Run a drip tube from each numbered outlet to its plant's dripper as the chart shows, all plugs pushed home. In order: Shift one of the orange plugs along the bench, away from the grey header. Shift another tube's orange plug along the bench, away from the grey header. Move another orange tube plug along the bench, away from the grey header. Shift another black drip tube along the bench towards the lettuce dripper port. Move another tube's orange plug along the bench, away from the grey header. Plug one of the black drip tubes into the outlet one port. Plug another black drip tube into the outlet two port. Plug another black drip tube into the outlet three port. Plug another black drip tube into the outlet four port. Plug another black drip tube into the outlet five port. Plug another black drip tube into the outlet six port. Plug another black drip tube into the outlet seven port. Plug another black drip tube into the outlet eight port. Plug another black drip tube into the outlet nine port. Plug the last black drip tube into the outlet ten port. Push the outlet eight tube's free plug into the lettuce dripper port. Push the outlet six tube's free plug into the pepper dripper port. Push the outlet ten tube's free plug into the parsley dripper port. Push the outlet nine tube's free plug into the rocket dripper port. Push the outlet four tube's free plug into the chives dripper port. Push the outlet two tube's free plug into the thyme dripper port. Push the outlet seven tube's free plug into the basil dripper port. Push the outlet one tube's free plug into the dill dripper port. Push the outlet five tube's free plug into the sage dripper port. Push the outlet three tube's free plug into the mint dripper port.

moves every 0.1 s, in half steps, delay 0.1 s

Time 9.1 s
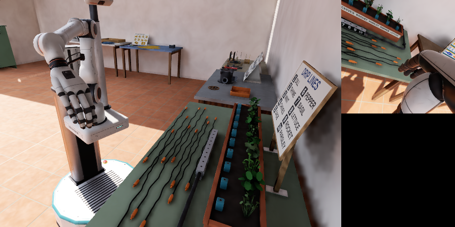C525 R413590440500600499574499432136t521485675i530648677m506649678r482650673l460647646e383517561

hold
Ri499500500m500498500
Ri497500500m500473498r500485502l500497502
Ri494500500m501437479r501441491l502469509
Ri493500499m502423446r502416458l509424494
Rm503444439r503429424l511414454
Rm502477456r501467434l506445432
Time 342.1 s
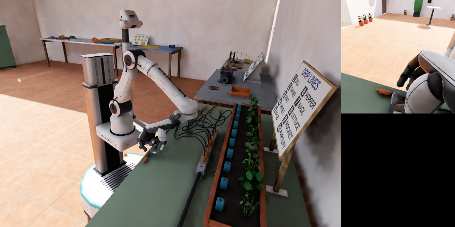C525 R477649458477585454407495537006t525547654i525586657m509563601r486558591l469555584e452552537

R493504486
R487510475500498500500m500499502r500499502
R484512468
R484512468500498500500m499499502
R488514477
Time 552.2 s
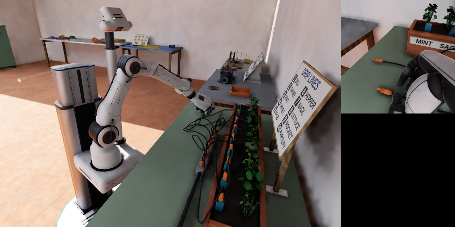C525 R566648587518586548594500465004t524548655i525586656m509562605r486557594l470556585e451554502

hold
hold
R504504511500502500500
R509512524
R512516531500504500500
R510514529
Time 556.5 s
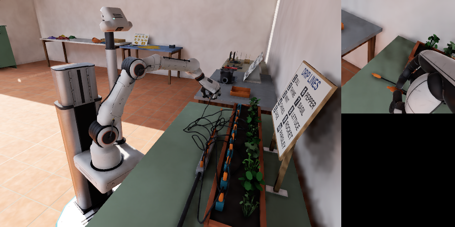C525 R575624586507596528597500477000t525553654i526579657m509564589r485561580l469560572e455557505

R530454453460474504500t501510495i501490495
R530456455460474504500t502511495
R528458455461474502500
R528462455459476500500
R528464455460476496500
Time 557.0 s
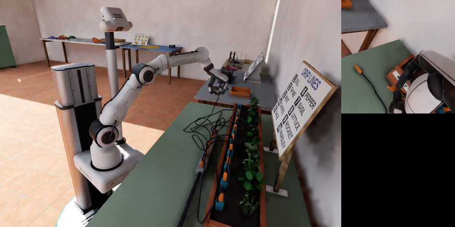C525 R582612571501600492600499502000t525553654i526579657m509564589r485561580l469560572e466565510

R529466457460474494500
R527468457458476493500
R527470457459476491500
R525472456461476490500
R526474454462474488500
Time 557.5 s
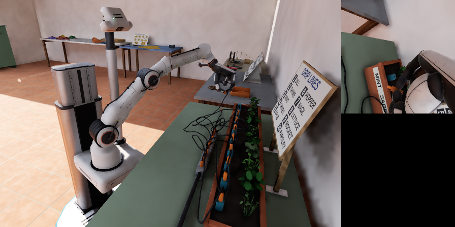C525 R591603558513589457597498525000t525553654i526579657m509564589r485561580l469560572e472572513

R525478456462474484500
R525480456463476482500
R524480454465476481500
R524482454465476481500
R524482452466476479500
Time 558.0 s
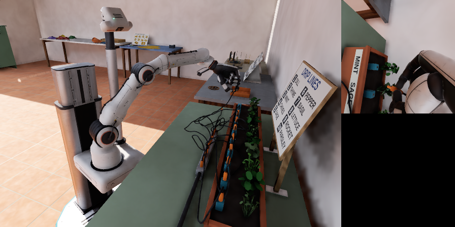C525 R600596544538566435588497548000t525553654i526579657m509564589r485561580l469560572e466564508

R524488454468476477500
R521504459474478478500
R517524469479482483500
R508540481488490489500
R502542492
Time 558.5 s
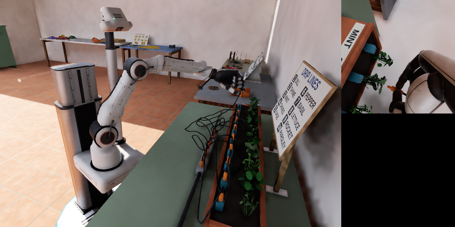C525 R608596534560539430577497564000t525553655i526579657m509564589r485561580l469560572e459557500

R498524500
hold
hold
Rt501508496i502493496r500501499
R498500498t501505498i501496498
R498508498498498502500
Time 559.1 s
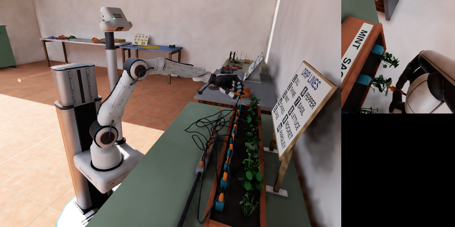C525 R608601534561538431576496565000t525553654i526579657m509564589r485561579l469560572e459557500

R498518498493498503500t500505498
R498524500493500503500
R498524500493500503500
R498524500493500503500
R498524500495500503500
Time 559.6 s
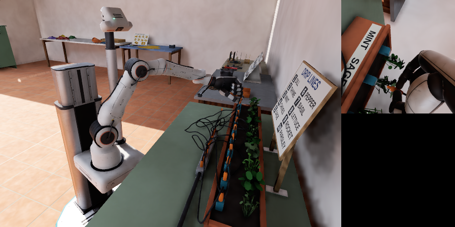C525 R608606533561536429576501565000t525553655i526579657m509564589r485561579l469560572e460558501

R500522500495500503500
R500520498495500503500
R498512498
hold
hold
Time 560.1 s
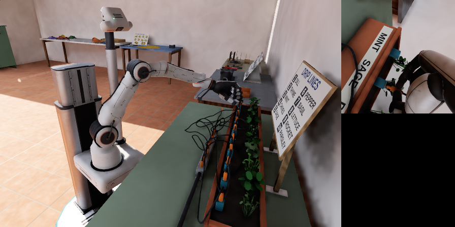C525 R608612533560535428576506565000t525553655i526579657m509564589r485561579l469560572e462559502

hold
R498500500501500496500
R498500502500500492500
R498502502502500492500
R500504500501500496500t501506497i501495498
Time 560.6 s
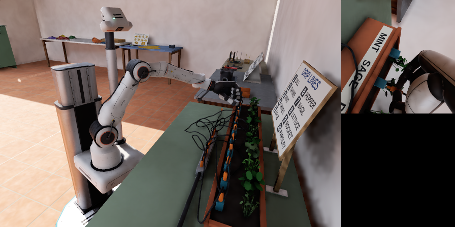C525 R608612534561533428576503565000t525553655i526579657m509564589r485561579l469560572e461559502

R500504498t501507496i501494497
R498506498t501506497i501495497
R496506499t500505498i500496498
R498504500
hold
